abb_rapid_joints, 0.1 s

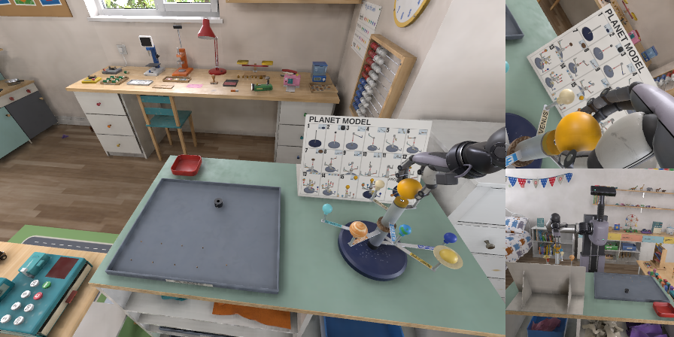R joints 126 95 80 103 -93 -79 8, 435 -417 1074, 0 0 -100, 100 1 0, 40, tips 13 13 104, 20 66 105, 5 66 105, -8 36 47. Torso joints 755. Base. Head -8 41. Camera 134 -15 1437, 75 -10 -65, -14 -99 0
MoveAbsJ [125.8,95.4,79.7,103.4,-92.7,-78.9,7.8], vmax, fine, tool0;
g_MoveTo 40.4;
Set_thumb [13.0,12.9,104.4];
Set_index [19.8,66.0,105.1];
Set_middle [4.5,66.0,105.0];
Set_ring [-8.2,35.7,47.1];
Set_torso [755.2];
Set_base [0.0,0.0,0.0];
Set_head [-8.0,40.9];

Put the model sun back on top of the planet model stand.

MoveAbsJ [125.2,96.1,78.9,104.2,-93.1,-77.5,8.0], vmax, fine, tool0;
g_MoveTo 25.4;
Set_thumb [15.8,48.5,92.2];
Set_index [18.0,48.1,101.2];
Set_middle [4.5,46.3,98.9];
Set_ring [-8.2,35.7,47.0];
